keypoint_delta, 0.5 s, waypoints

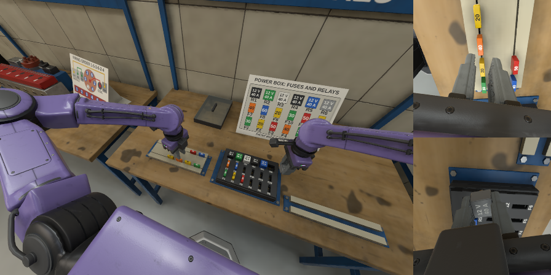R 308 521 270, 0 100 -1, -9 -1 -100, 27. L -115 534 345, 1 100 0, 57 -1 82, 22. Base. Head 22 51. Camera 623, 0 78 63, 100 0 0

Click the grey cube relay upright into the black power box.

R474520529502499475497500530 L450530518488501505507501495 B500500500
